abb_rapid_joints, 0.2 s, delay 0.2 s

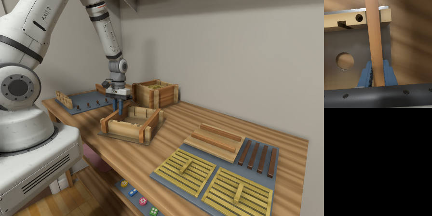R joints 7 31 126 -2 31 -7, 440 -52 69, -15 0 -99, -4 100 0, 19. Torso joints 546. Base. Camera -182 -507 413, 87 31 -39, 35 -94 2
MoveAbsJ [7.0,31.4,126.2,-2.3,30.9,-7.3], vmax, fine, tool0;
g_MoveTo 19.2;
Set_torso [546.0];
Set_base [0.0,0.0,0.0];

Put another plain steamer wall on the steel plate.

MoveAbsJ [7.0,33.0,126.1,-2.5,29.5,-7.1], vmax, fine, tool0;
g_MoveTo 29.2;
Set_base [0.1,0.0,0.0];
